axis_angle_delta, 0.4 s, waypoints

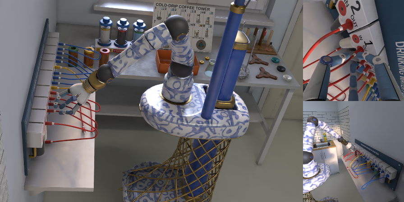R 591 205 205, 70 2 -71, 42 -82 39, 24, tips 0 -19 147, 16 8 147, -20 11 147. Base. Camera 508 1519 1253, -17 -79 -59, -98 11 14

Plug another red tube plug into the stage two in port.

position: -8.7 4.9 0.7; rotation: -0.36 0.64 0.68 27.8; gripper: 2.3; thumb: 0.0 0.0 0.0; index: 0.0 0.1 0.0; middle: 0.3 -0.1 0.0
base: 0.0 0.0 0.0
